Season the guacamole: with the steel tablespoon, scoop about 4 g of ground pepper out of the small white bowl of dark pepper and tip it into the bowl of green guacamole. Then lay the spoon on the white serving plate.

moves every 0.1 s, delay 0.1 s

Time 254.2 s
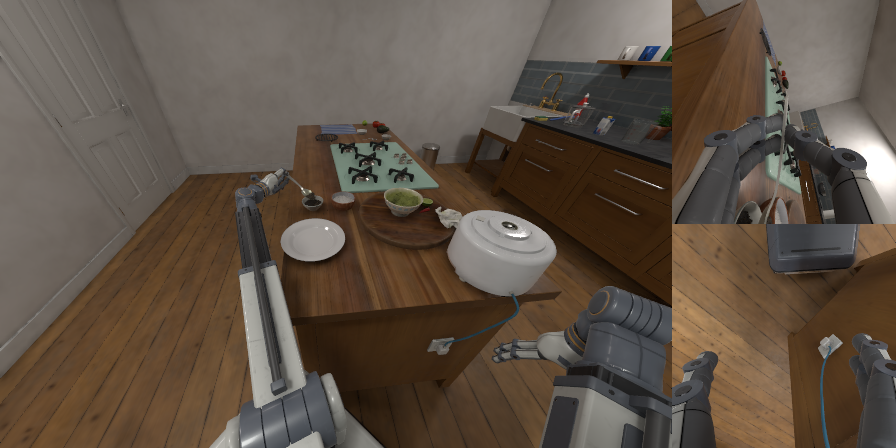C538 R608638291501600500423501564126t500425646i512574647m488574647e593587273 L448604469541506591537408489000t500506644i512494646m488493646e431604390

L501495498502500502500
L500498499t500477487m500523486
hold
hold
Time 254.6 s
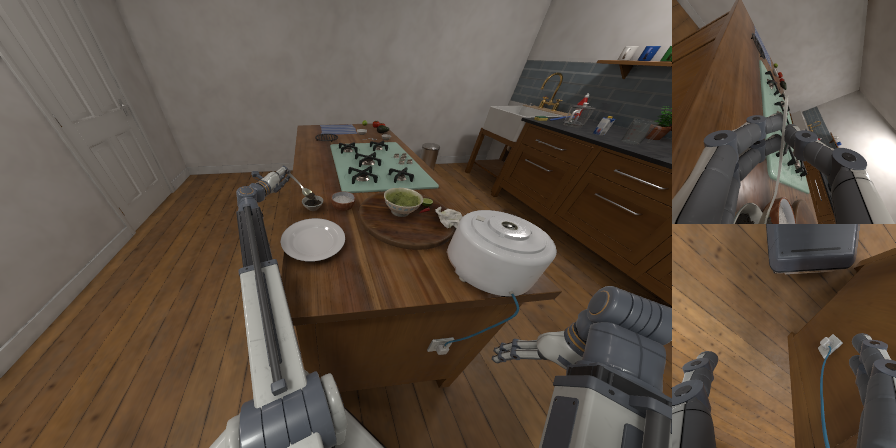C538 R608638291501600500423501564126t500425646i512574647m488574647e593587273 L449602468541504591543411485000t500506644i512494646m488493646e433603389

hold
hold
hold
hold
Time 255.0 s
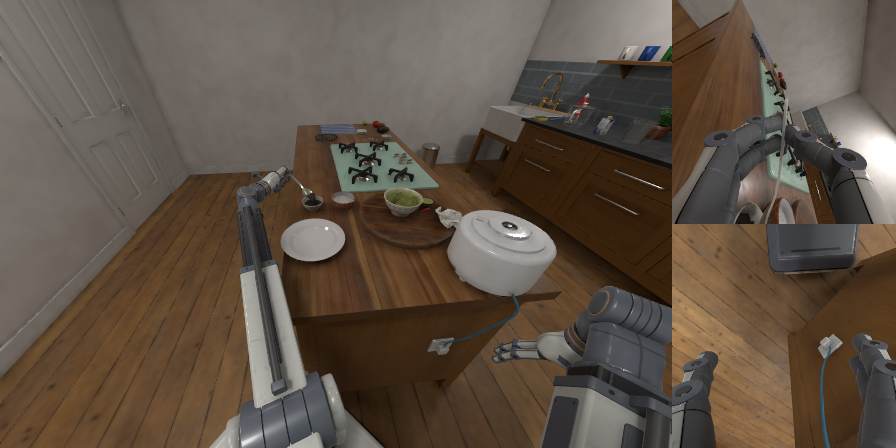C538 R608638291501600500423501564126t500425646i512574647m488574647e593587273 L449602468541504591543411485000t500506644i512494646m488493646e433603389

hold
hold
L497504501497500495500
L493511503493500489500
